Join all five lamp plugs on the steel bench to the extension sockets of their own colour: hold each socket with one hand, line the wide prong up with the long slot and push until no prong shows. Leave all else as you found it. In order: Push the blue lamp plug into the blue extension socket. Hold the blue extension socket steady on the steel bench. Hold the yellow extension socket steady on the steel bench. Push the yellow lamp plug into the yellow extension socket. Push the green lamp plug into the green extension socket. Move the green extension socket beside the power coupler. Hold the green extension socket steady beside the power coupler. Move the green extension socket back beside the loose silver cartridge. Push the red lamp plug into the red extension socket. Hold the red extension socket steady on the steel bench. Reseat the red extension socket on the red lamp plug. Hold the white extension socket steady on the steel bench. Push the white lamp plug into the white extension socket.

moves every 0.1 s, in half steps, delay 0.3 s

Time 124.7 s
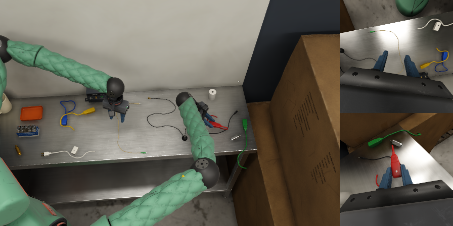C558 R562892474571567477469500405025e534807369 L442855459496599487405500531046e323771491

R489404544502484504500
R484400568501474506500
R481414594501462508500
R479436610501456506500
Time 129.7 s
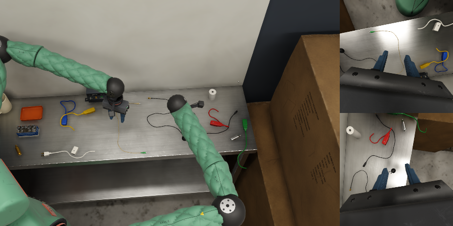C558 R530854453535592518550498414047e551789323 L442855458496599487405500531046e323771491

hold
hold
hold
hold
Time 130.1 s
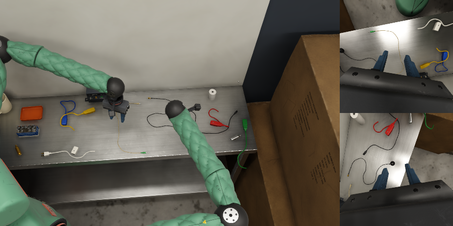C558 R527855451531593521557499418047e552790320 L442855459496599487405500531046e323772491

R496496500
R494496501
hold
hold
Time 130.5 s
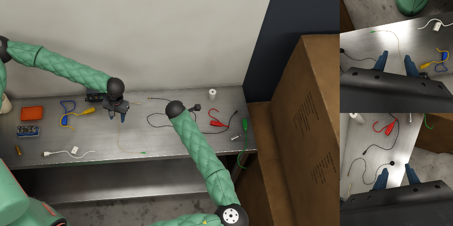C558 R527855450531593521557499418047e552790320 L442855458496599487405500531046e323771491

hold
R497496499 B500500501
B500500509
B500500523
B500500538
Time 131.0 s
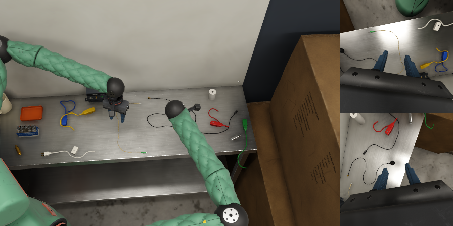C558 R526855451531593521557499418047e552790321 L442855459496599487405500531046e323771491

B500500550
B500500561
B500500565
B500500567
